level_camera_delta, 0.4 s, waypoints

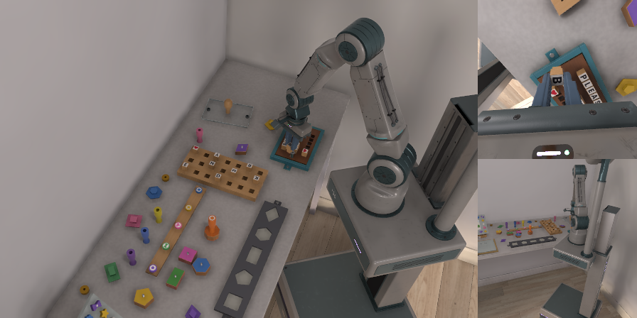R 243 1305 1210, 0 100 0, -66 0 75, 18. Base. Camera 1413, 4 75 66, 100 -5 0

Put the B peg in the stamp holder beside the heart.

R562513548500459500482 B500500500
